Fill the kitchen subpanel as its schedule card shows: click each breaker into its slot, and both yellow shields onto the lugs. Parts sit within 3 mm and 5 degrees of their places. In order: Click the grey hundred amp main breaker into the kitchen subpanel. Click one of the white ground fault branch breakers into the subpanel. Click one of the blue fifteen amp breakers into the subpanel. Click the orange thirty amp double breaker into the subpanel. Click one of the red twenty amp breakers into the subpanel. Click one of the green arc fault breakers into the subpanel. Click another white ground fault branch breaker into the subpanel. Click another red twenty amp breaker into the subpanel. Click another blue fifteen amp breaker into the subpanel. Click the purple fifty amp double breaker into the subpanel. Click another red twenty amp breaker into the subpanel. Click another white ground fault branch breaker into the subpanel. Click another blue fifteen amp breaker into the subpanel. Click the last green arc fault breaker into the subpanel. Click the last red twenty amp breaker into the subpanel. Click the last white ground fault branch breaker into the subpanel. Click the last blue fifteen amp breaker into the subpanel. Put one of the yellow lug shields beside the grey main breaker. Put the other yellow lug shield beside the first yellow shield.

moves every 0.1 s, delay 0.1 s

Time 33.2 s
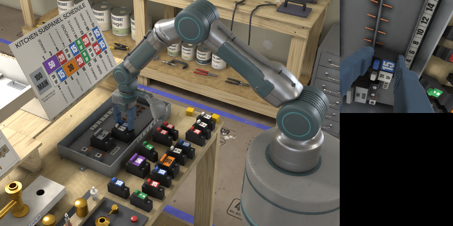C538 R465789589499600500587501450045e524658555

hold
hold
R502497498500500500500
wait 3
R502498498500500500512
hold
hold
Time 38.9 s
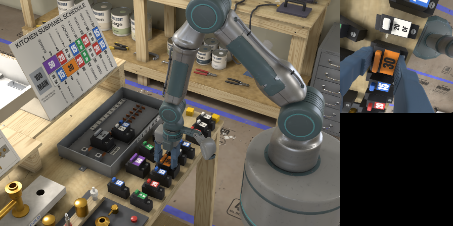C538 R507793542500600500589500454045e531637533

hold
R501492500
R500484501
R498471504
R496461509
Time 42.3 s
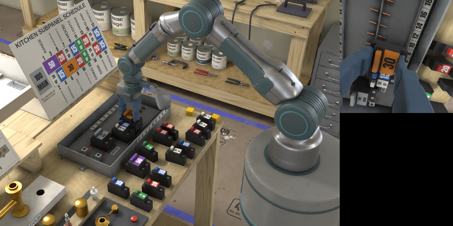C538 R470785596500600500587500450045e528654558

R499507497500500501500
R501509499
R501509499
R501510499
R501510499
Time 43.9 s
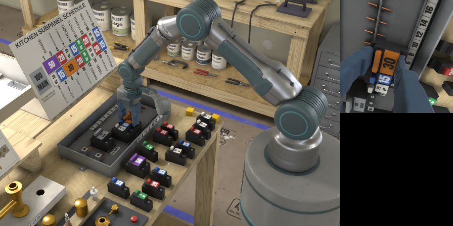C538 R469789596499600500587501450045e526657558

hold
hold
hold
hold
R501499499
R502498498
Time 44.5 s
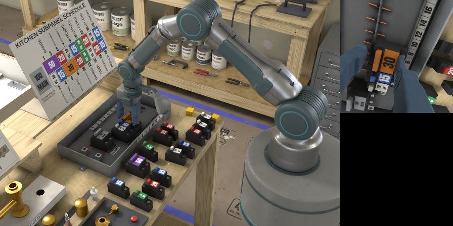C538 R469788596499600500587501450057e527657558

R502493498
R502487499
R506480499
R514476497
R529478496500501500500
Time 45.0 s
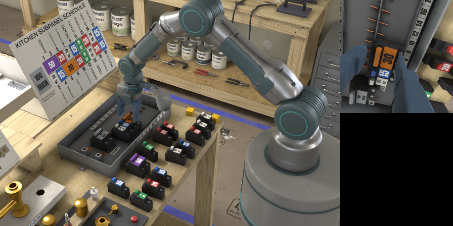C538 R471783595499600500587501450057e528653557

R546487494
R559495493500501499500
R562499492500501499500
R557503493
R548506493
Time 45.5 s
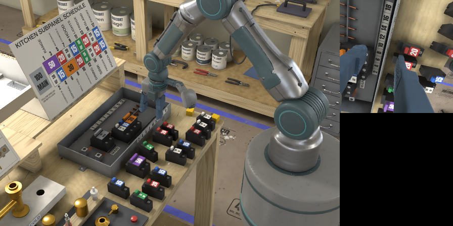C538 R496779592499600501586501449057e541639556

R534509495
R520510497
R510508498
hold
hold
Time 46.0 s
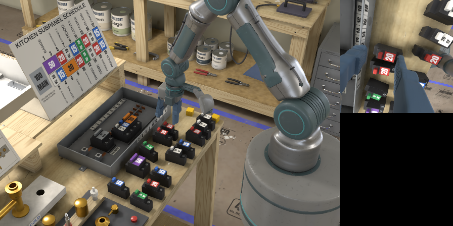C538 R509783590500600500586501449057e545637558

hold
R502505500500501500500
R502512500
R502518500
R500519500
R499516500
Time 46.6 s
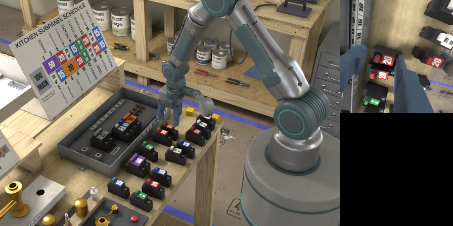C538 R509788591500600500585500448057e544640560

R498510500
R500504500
hold
R501499499
R500499499500500500485
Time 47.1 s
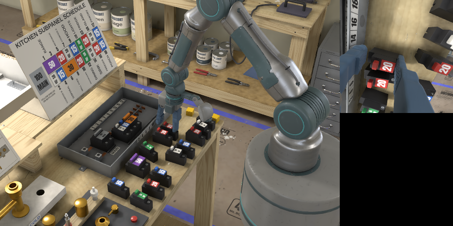C538 R509793591500600500585500448057e541644562

hold
hold
hold
hold
hold
R501492499500500500496
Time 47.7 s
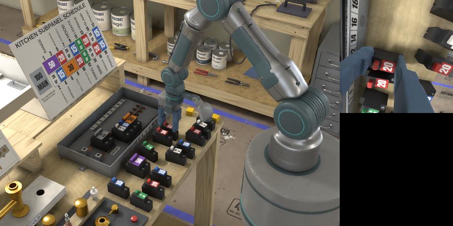C538 R508793591500600500585500448045e541644562

R501483499
R499469500
R496460501
R487457505
R478464510
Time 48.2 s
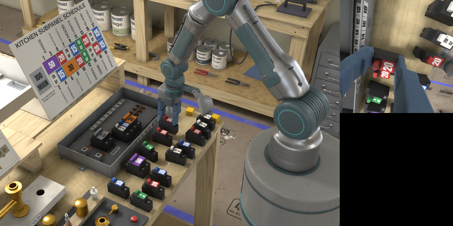C538 R508783592500600500585500448045e545637558

R464478518500499500500
R453492524
R448503526
R450509524501499501490
R461516517
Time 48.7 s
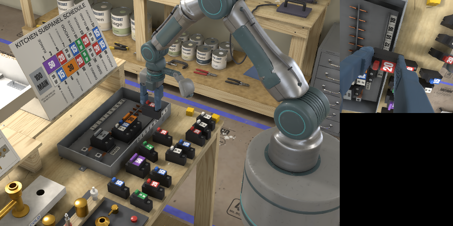C538 R489774601501600499586499449045e540642559

R473522510
R486521503
R494515499
R499506498
hold
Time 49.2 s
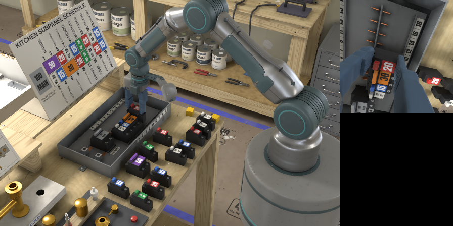C538 R476783607500600500586500449045e532655563

R501499499
hold
hold
R500501497
R499504496
R499506496
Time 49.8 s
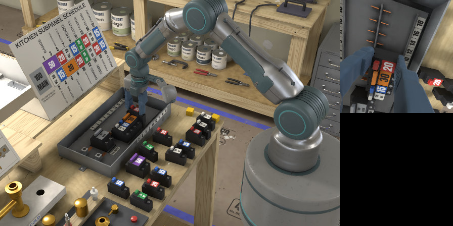C538 R476784606500600500586500449045e531655563

R499507498
R500508499
R501510499
R501511499
R501511499
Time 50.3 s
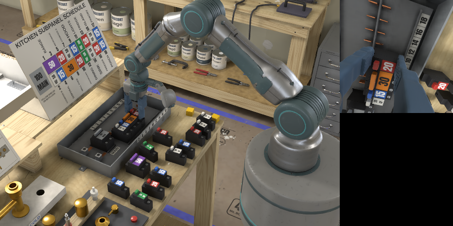C538 R475789606500600500586500449045e530658564

R501514499
R501515499
hold
R501512499
R501505499
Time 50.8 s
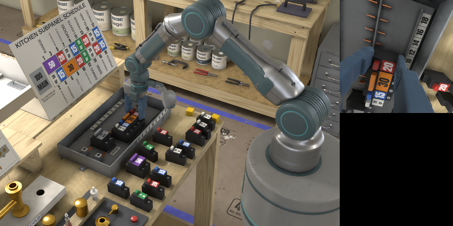C538 R475789606499600500586501450045e529659564

R502498499
R502497499
hold
hold
R501497499500500499512
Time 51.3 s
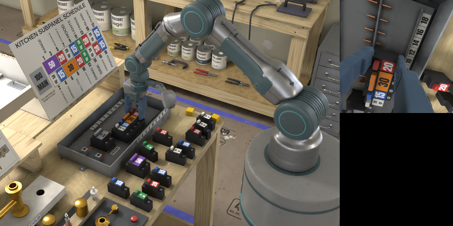C538 R475789606499600500586501450045e530658564

hold
hold
hold
R501498499
R502497499
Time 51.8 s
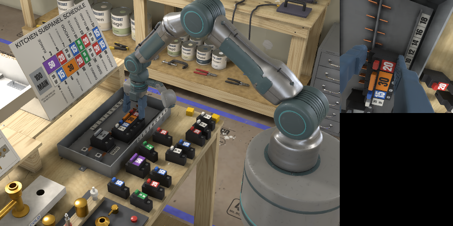C538 R475789606500600500586500450057e530658564

R502493498
R502488498
R501481494
R502475485
R504478469
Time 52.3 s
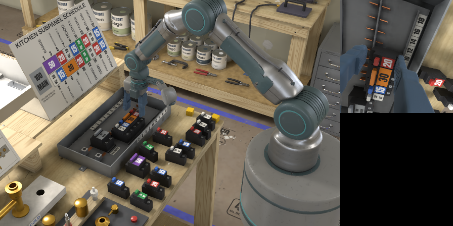C538 R476785605500600500586500450057e531655562

R506486453
R506494441499501500500
R507498436
R507499435
R508499435
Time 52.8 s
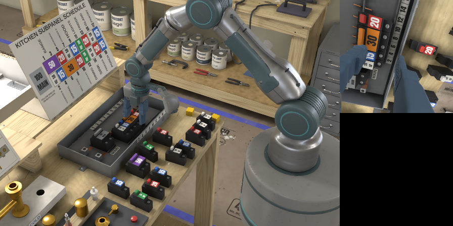C538 R478779582500600500586500449057e533643549

R508499435
R508499435499501500500
R507499436
R508499436499501500500
R508500436
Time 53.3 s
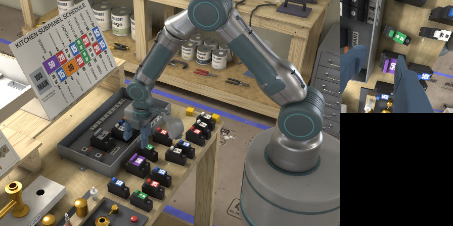C538 R481779549500600501585501448057e532635532

R508501435
R507502437499501500500
R508503440
R506504447
R506505456
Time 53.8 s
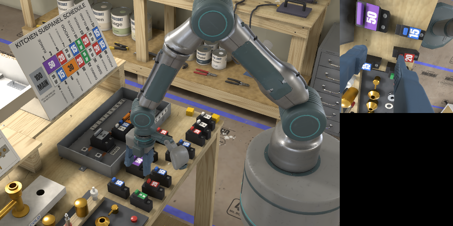C538 R485780517500600501585501447057e532633514

R504506468
R503507480
R502505490
hold
R501499499
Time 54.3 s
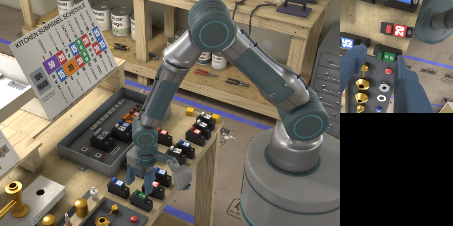C538 R486783502500600501585500447057e530634505

hold
R501499500
hold
hold
R501499502
hold
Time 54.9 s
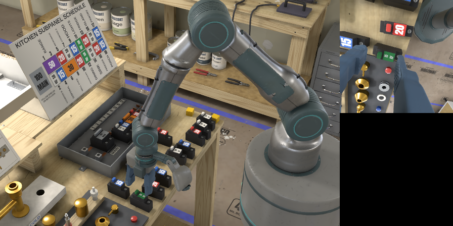C538 R486783502500600500585500447057e530634505

hold
hold
R502504501500499500500
R503511502500498500500
R502518502
R501519501
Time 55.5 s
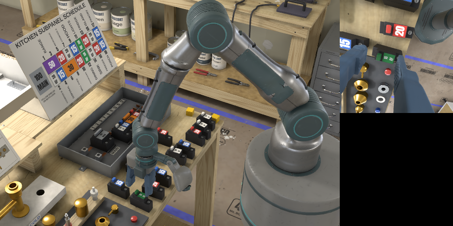C538 R486786502500600500585500448057e528636505

R500515501
R499510501
hold
R501501501
hold
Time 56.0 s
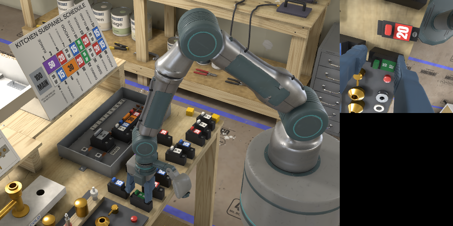C538 R486793503500600500585500448057e524641505

R502499501500500500485
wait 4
R501498500500500500496
hold
hold
hold
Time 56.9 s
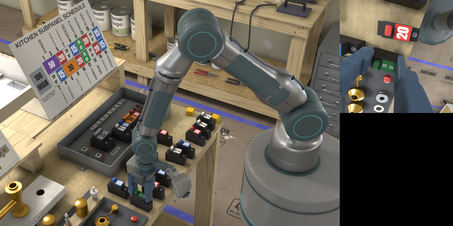C538 R486793503500600500585500448045e524641505

R501491501
R501482502
R501469507
R501459514
R499453529
R499455543
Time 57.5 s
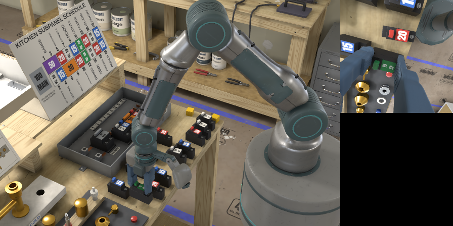C538 R486780507500600500586500448045e534631509

R498466556
R497478563
R496489567501499500500
R497495569
R498498569
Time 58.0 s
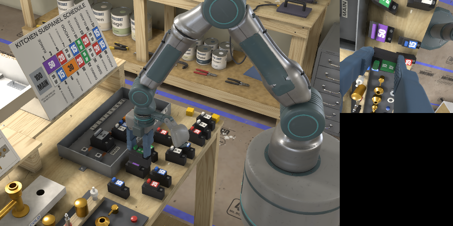C538 R484767533500600499586499449045e540627522

R498499569
R497500569
R497500569
R497500568
R497500568
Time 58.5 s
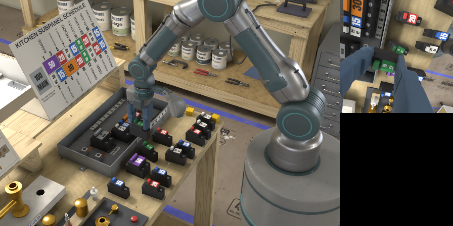C538 R482767567500600499586499449045e540632540

R497500568
R497500568502499500500
R497501562
R497504554
R498511539
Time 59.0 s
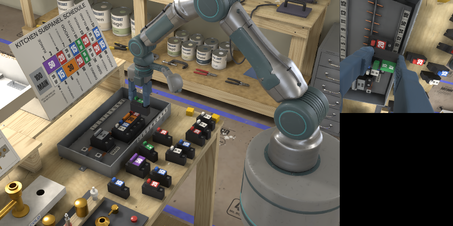C538 R480768604500600499587499450045e538644560

R498520525501500501490
R498529509
R498533500
R498528495
R499518496
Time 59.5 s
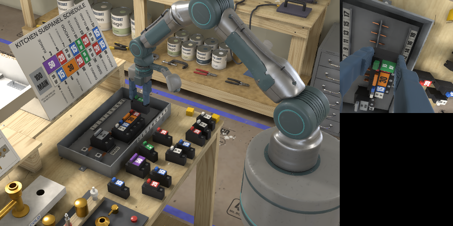C538 R480779613500600500586500450045e535653566

R500507497500500500500
hold
hold
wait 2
R500499498
R500498497
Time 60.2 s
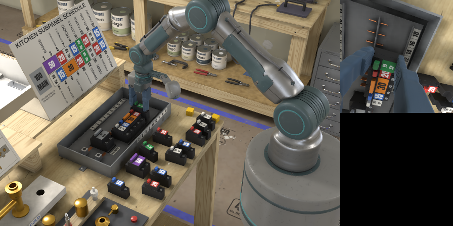C538 R479784612500600500586500450045e533656566

hold
hold
hold
R499501497
R497503496
R498506496
